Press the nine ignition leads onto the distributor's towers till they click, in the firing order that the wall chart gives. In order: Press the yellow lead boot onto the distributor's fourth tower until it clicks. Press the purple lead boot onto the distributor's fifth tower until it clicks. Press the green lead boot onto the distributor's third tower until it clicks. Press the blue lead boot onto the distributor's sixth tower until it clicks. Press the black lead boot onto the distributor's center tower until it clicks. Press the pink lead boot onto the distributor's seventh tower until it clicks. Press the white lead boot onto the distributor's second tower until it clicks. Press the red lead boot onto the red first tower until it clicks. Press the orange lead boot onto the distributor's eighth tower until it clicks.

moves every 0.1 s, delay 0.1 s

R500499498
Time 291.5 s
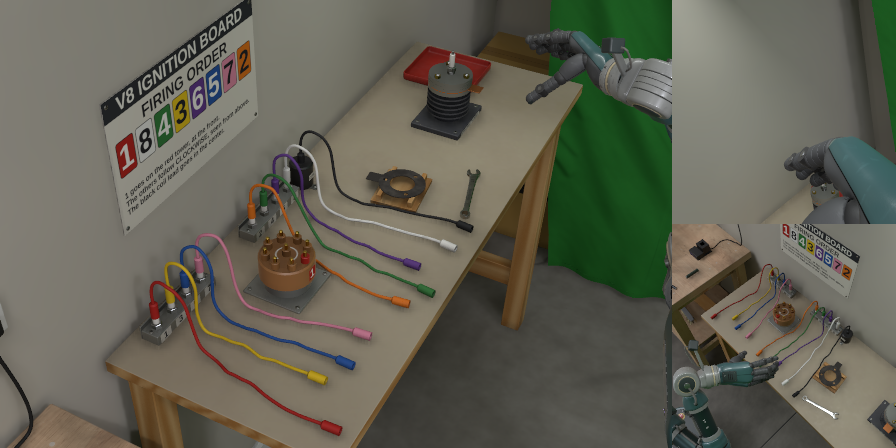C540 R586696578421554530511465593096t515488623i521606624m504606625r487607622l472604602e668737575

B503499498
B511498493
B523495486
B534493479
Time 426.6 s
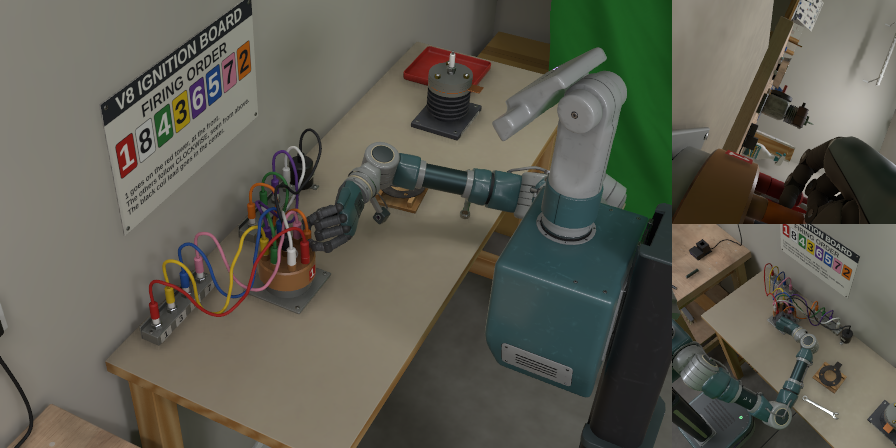C540 R491779567408524468530488405005t514532607i520560609m507545563r490543556l478542551e605777594

R513496503t500498500i500503500
R519492506501500499500t501495500i499506500m500499504r500499504l501498502
R526489508502499496500t502497500i498505500m500498507l501497503
R533483510507499490500t502498500m500499507r500498507l500498505e526467518
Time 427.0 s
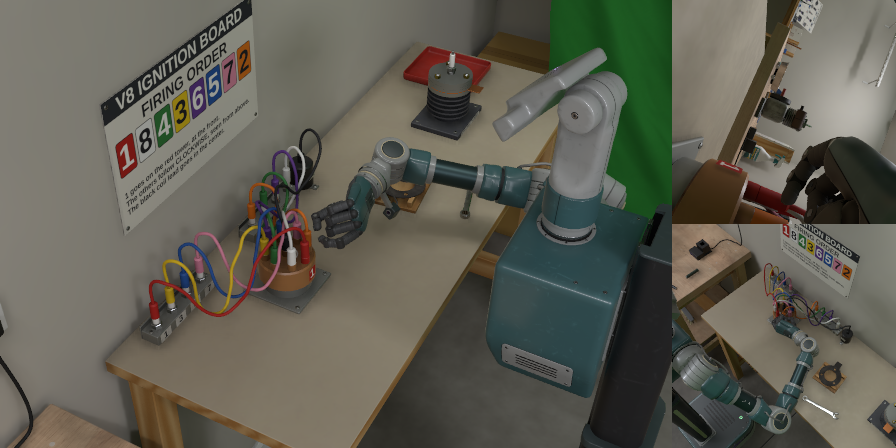C540 R499777569409526468530489405011t515528606i519565608m507543567r490542559l479540553e612773596

R537478511511498485500t502500500m500500506e525454523
R537474512513497482500m500501504r500500503l500500502e521450522
R535474511513497481500r500500502l501500502
R531476509510498485500m500500502r500500502
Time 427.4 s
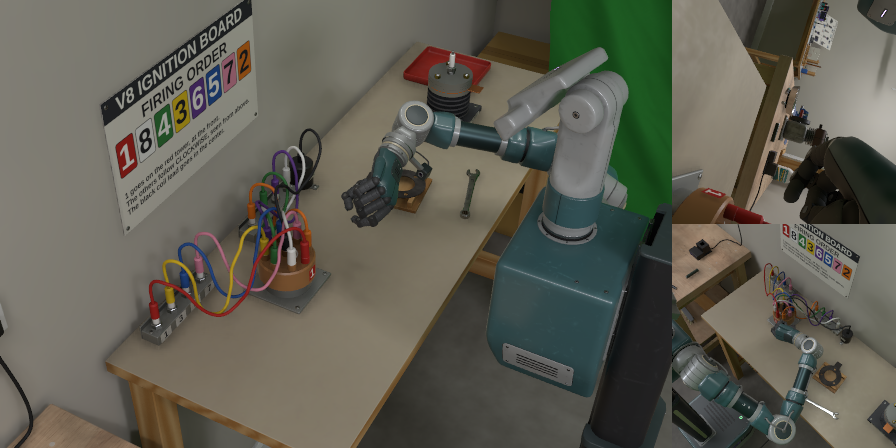C540 R514768575420552472532497405012t517528606i518566608m507544573r490541564l478539557e622754605

R526479507507498490500r500500502l501500502
R515487504504499494500
R505495501l500500501
Rl500500501
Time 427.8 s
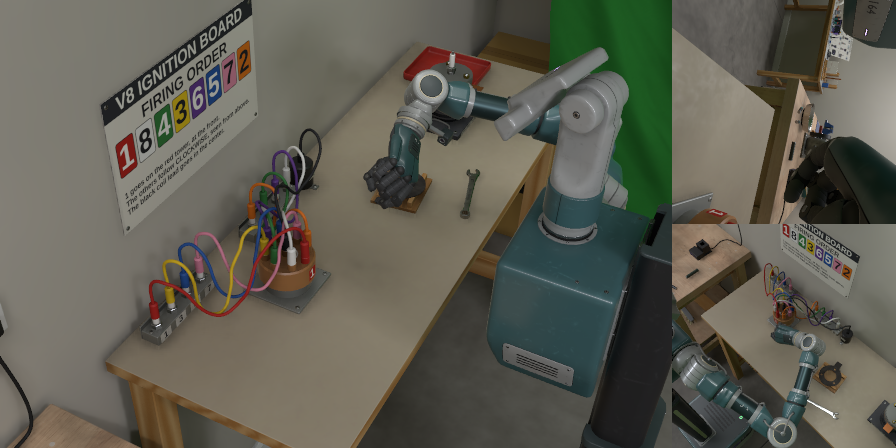C540 R521763577426562475533501406012t517528606i518566608m507543574r490541566l479539559e625747606

hold
hold
hold
hold
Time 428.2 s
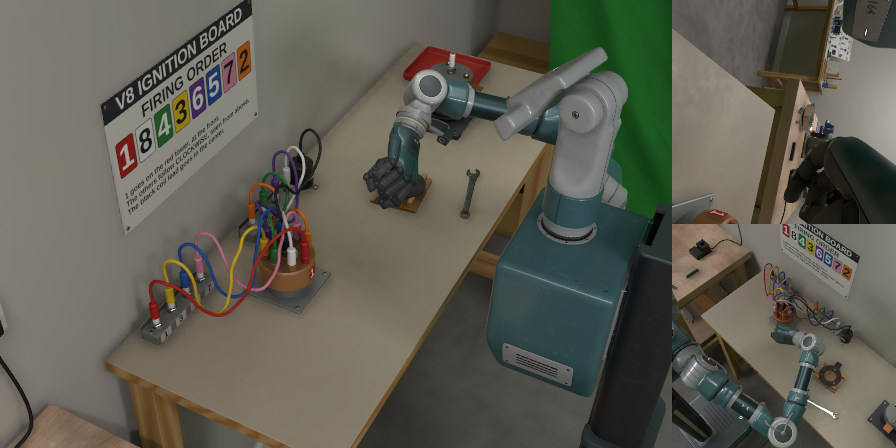C540 R521763577426562474533500406012t517528606i518566608m507543574r490541566l479539559e624747606

hold
hold
hold
hold
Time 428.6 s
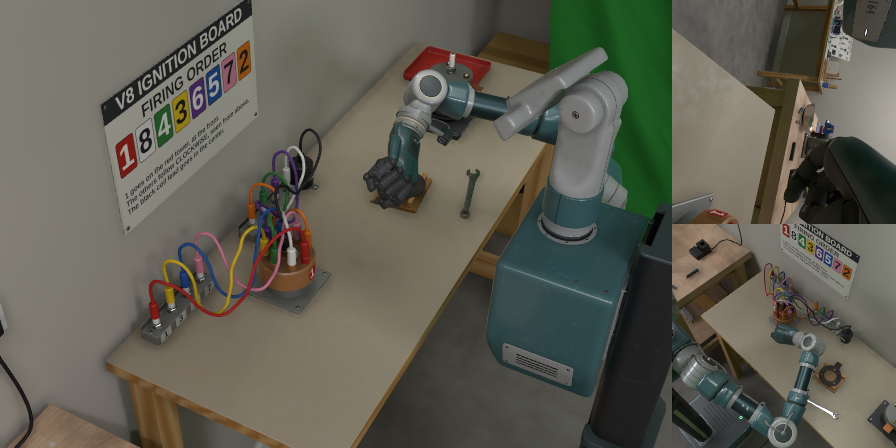C540 R521763577426562474533500406012t517528606i518566608m507543574r490541566l479539559e624747606

done
